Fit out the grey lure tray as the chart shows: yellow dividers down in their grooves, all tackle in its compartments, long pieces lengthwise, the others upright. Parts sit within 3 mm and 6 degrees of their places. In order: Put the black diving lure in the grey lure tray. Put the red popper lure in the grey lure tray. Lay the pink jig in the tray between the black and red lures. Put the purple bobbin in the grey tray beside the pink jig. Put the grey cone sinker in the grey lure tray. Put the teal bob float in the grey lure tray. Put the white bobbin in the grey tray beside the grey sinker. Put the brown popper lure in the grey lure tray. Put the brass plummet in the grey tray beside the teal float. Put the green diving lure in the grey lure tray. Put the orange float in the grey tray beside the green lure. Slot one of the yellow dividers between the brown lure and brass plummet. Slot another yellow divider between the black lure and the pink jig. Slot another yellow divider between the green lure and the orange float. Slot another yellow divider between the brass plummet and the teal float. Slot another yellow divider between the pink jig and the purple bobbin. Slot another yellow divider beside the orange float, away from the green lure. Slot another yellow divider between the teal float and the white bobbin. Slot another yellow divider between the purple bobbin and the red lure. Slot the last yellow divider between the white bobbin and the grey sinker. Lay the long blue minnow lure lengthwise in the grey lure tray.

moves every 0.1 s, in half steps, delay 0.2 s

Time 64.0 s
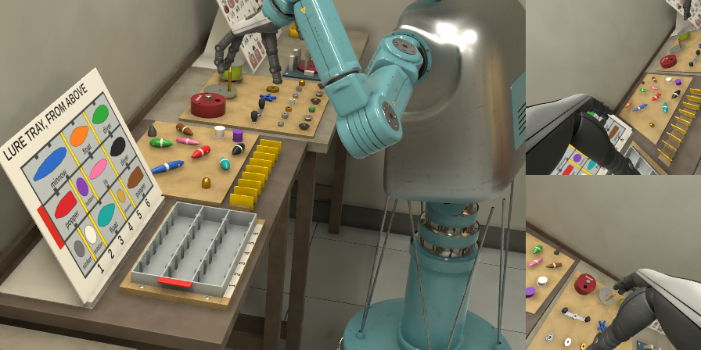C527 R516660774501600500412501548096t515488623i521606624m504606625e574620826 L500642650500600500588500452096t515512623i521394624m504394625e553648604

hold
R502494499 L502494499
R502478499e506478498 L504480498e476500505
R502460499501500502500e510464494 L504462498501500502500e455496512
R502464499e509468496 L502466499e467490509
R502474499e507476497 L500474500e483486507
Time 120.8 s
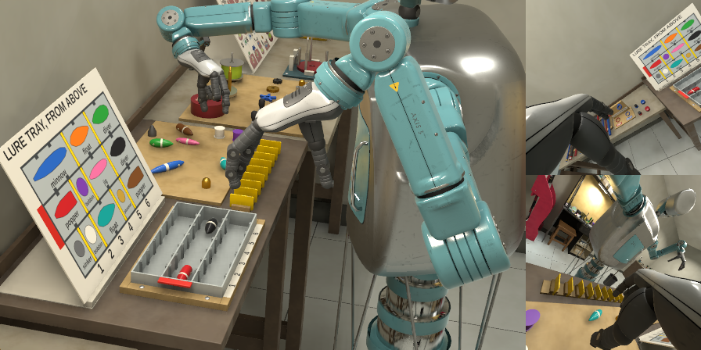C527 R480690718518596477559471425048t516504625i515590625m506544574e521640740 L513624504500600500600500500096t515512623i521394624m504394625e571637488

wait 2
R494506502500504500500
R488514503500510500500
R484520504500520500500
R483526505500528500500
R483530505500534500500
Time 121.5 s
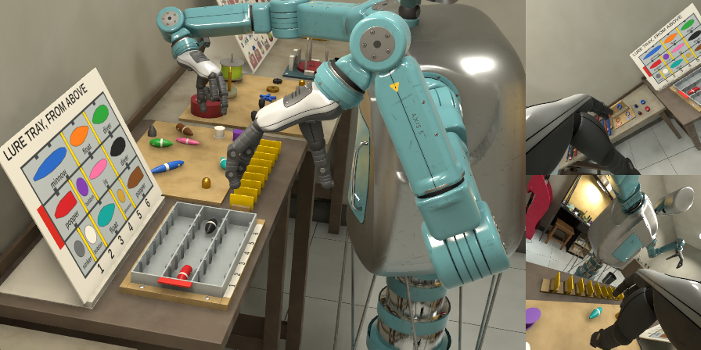C527 R478691719518596476556471423048t516504625i515590625m506544574e520641739 L513624504500600500600500500096t515512623i521394624m504394625e571637488

R484534504501536502500
R489534505501534502500
R493532503501530502500
R496526502498522501500
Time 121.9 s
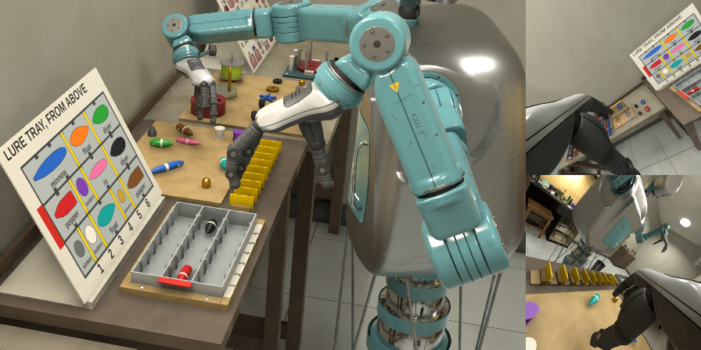C527 R474698719512596473537471412048t516504625i515590625m506544574e523644740 L513624504500600500600500500096t515512623i521394624m504394625e571637488

R498518501498514501500
R500510500
R500504500500502500500
hold
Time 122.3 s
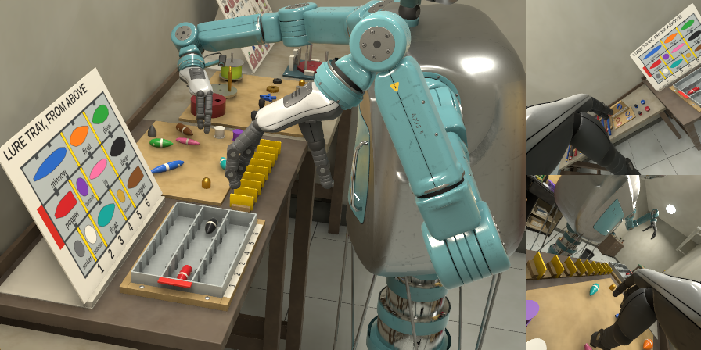C527 R473703720507596471522470407048t516504625i515590625m506544574e527646743 L513624504500600500600500500096t515512623i521394624m504394625e571637488

hold
hold
R500514500
R500530500
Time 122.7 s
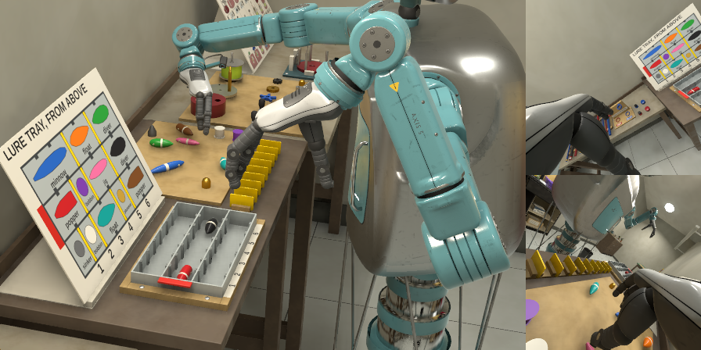C527 R473704720507596471521470407048t516504625i515590625m506544574e527646743 L513624504500600500600500500096t515512623i521394624m504394625e571637488

R500540500
R499538498
R495526487e494504490
R489512479
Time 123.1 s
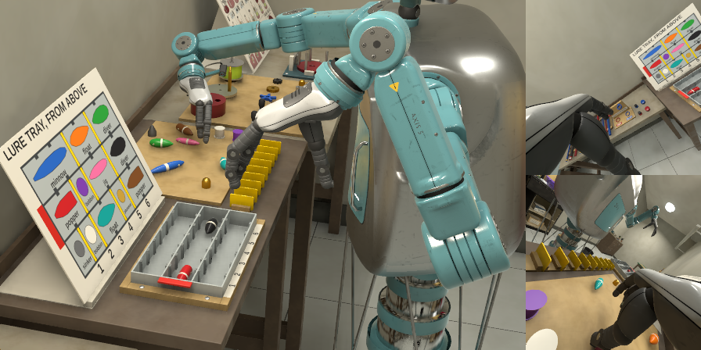C527 R473710720507595471521470407048t516504625i515590625m506544574e526649741 L513624504500600500600500500096t515512623i521394624m504394625e571637488

R485502474501500502500
R480500473
R478500479
R479498485t499500499
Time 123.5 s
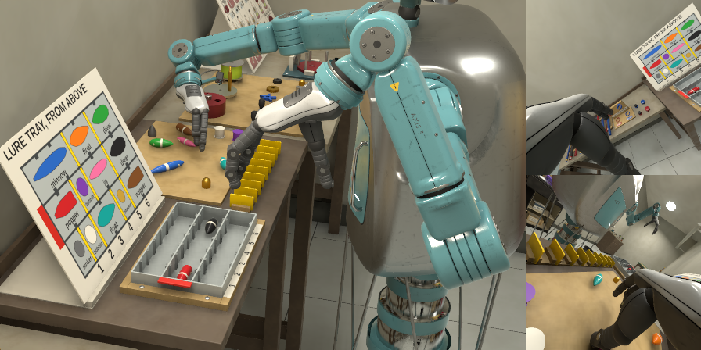C527 R471712715506596471521471407048t516503625i515590625m506544574e523650739 L513624504500600500600500500096t515512623i521394624m504394625e571637488

R486488493503500501500
R496476500507500501500t499500500
R495474519516502502500
R487478536524502505500
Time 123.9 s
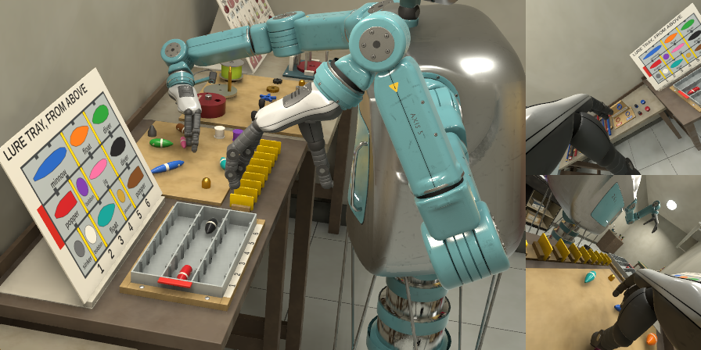C527 R467711713506596473521472406048t515504624i515590625m506544574e520650736 L513624504500600500600500500096t515512623i521394624m504394625e571637488

R480488547528500506500
R477496550528500506500
R482500540521500504500
R488500529512500504500
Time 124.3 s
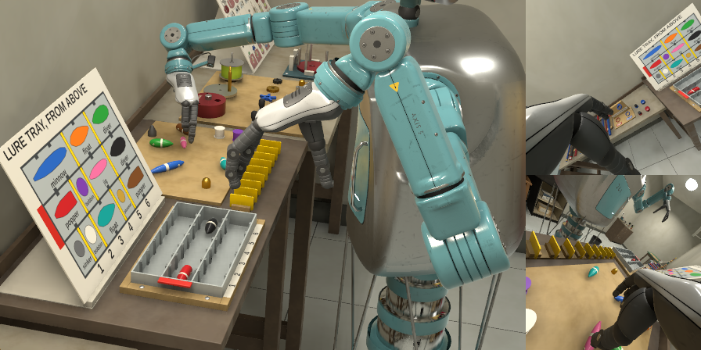C527 R464707721502599490521490403048t515503625i515590625m506544574e521645739 L513624504500600500600500500096t515512623i521394624m504394625e571637488

R493500516
R498500505503500501500
hold
R500500500
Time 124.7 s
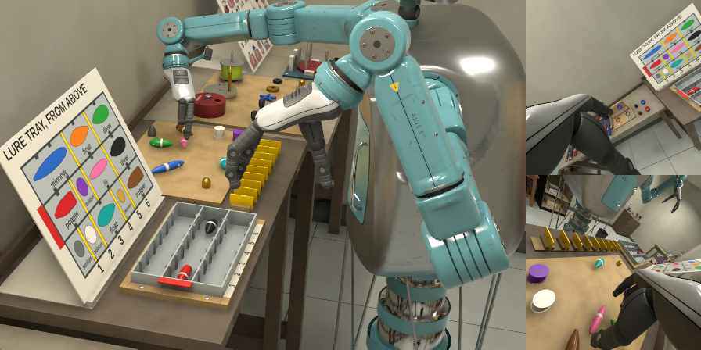C527 R462707727500600498521498402048t515503625i515590625m506544574e519644737 L513624504500600500600500500096t515512623i521394624m504394625e571637488

hold
hold
R500512500500502500500
R497522499500504500500
R497532499499506498500
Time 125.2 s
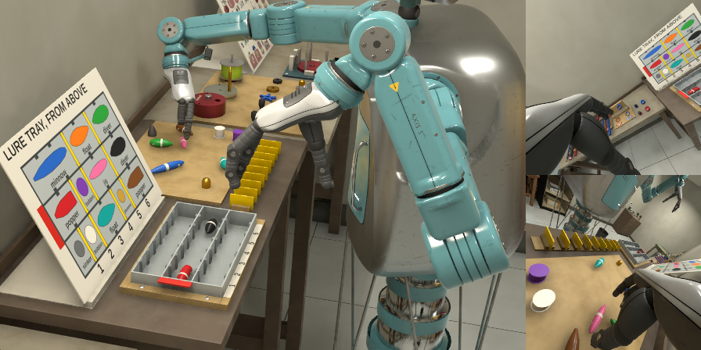C527 R462707727500600498521498402048t515503625i515590625m506544574e519644738 L513624504500600500600500500096t515512623i521394624m504394625e571637488

R496536502500506500500
R498532501500504500500
R500522500
R500512500
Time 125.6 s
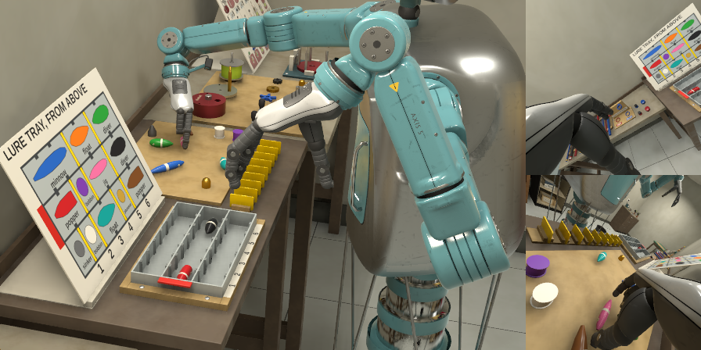C527 R461714727500600498517498401048t515503625i515590625m506544574e518647735 L513624504500600500600500500096t515512623i521394624m504394625e571637488

R500506500
hold
hold
hold
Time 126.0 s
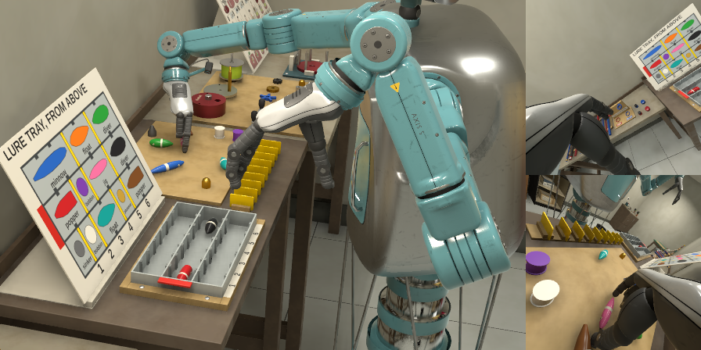C527 R461716727500600499516499401049t516503624i515590625m506544574e517648734 L513624503500600500600500500096t515512623i521394624m504394625e571637488

Rt500502500i500497500
R501502502t500505500i500494500
hold
Ri500494500
R501502497t500505500i500495500
Ri500495500
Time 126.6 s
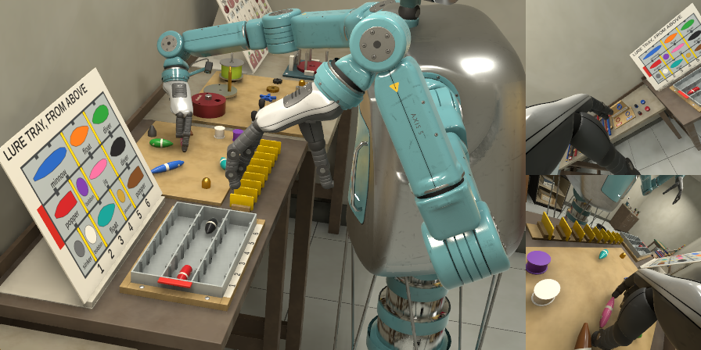C527 R461716727500600499516499401045t515504624i515586625m506544574e517648734 L513624504500600500600500500096t515512623i521394624m504394625e571637488

Rt500505500i500495500
Rt500505500i500495500
Rt500502500i500499500
Rt500506500i500496500m500500499
Rt500508500i500494499m500500497
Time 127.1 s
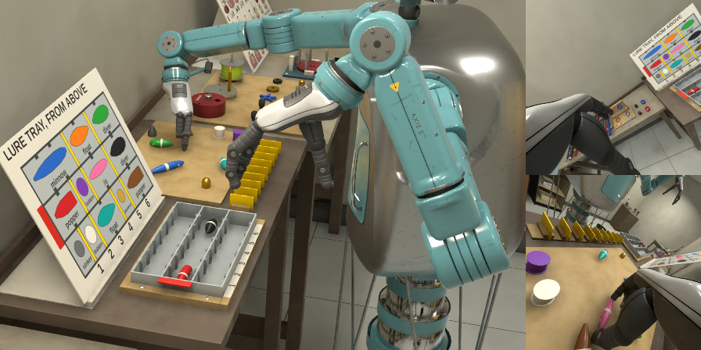C527 R461716727500600499517498401040t515506624i515579625m506544574e517648734 L513624504500600500600500500096t515512623i521394624m504394625e571637488

hold
Rt500509500i501493499m500500497
Rm500500497
Rm500500497
hold
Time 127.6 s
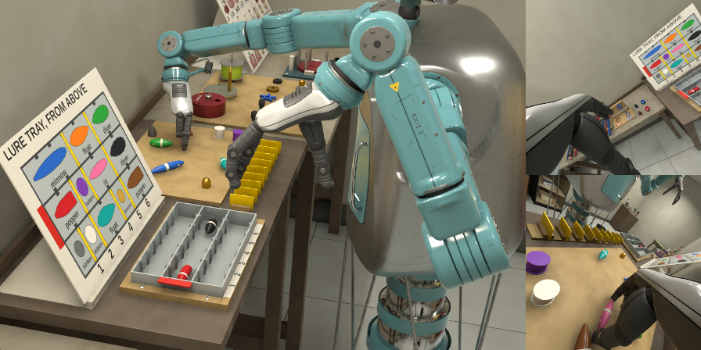C527 R461716727500600498516498401039t515507624i515578625m506544571e517648734 L513624504500600500600500500096t515512623i521394624m504394625e571637488

Rm500500497
R502494499
R502480499m500500497
R501460491e512474519
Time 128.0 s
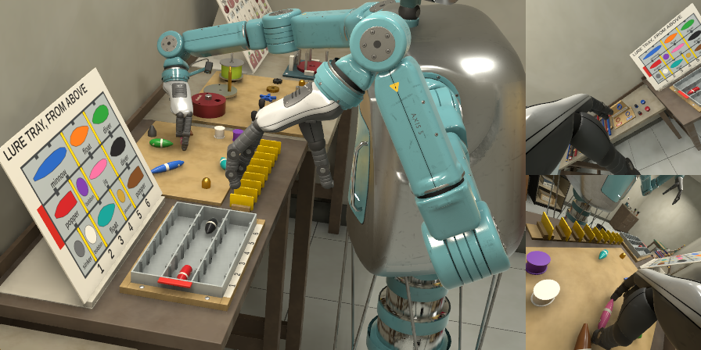C527 R461716727500600499517498401038t515507624i516578625m506544567e517648734 L513624504500600500600500500096t515512623i521394624m504394625e571637488

R504444477m500501498
R508452447500504500500
R515470416500506500500
R518486397498508501500
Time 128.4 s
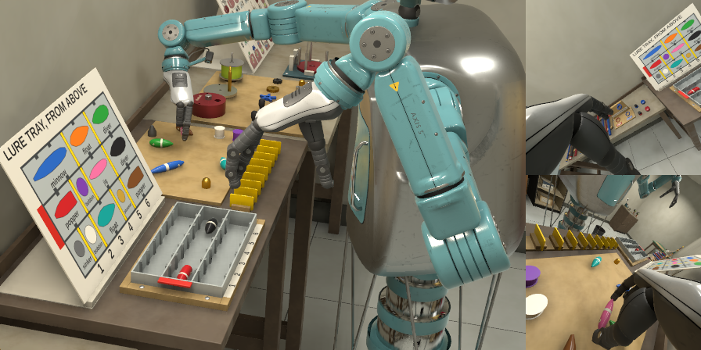C527 R461708725500600498517498401038t515507624i516578625m506544564e520643738 L513624504500600500600500500096t515512623i521394624m504394625e571637488

R518494391498510501500e516496513
R520498390497512499500e507496506
R520500390497512499500
R518500391498512501500
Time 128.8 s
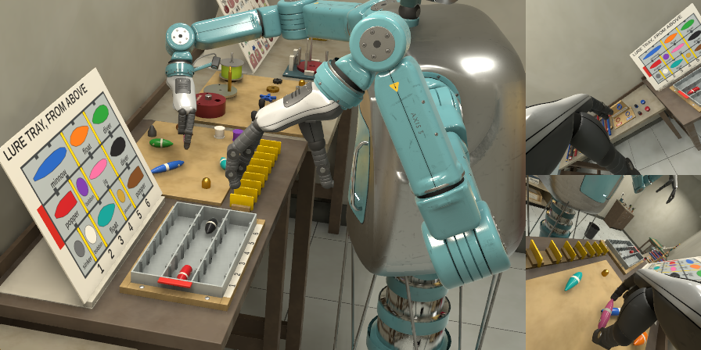C527 R465704702500600499510499401039t515508624i516578625m506545564e526642743 L513624504500600500600500500096t515512623i521394624m504394625e571637488

R517500389498512501500
R519500388498510501500e477502481
R520500390498510501500e471500477
R518498391498512501500
